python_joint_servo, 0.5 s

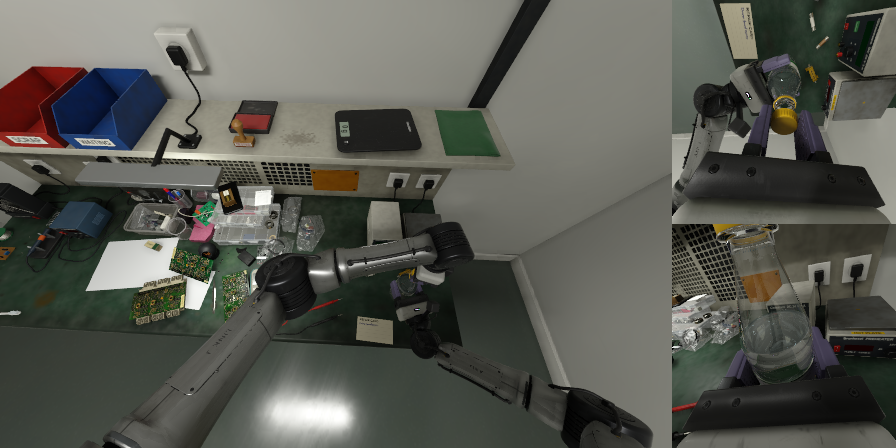R joints 10 47 -68 102 -83 -53 -56, 422 -217 160, 98 21 0, 21 -98 0, 57. L joints 59 -17 -76 73 55 -101 155, 411 -220 300, 0 0 -100, 95 -30 0, 31. Torso joints 524. Base. Head 0 60. Camera 227 0 877, 50 0 -87, 0 -100 0
right.servo_j([0.179, 0.817, -1.195, 1.779, -1.456, -0.925, -0.973])
right.gripper.move(0.057)
left.servo_j([1.036, -0.293, -1.333, 1.274, 0.953, -1.762, 2.705])
left.gripper.move(0.031)
torso.move(0.524)
base.move(0.000, 0.000, 0.000)
head.move(0.002, 1.047)

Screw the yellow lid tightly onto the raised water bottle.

right.servo_j([0.180, 0.818, -1.194, 1.780, -1.455, -0.925, -0.974])
right.gripper.move(0.054)
left.servo_j([1.012, -0.289, -1.359, 1.241, 0.936, -1.711, 2.625])
left.gripper.move(0.025)
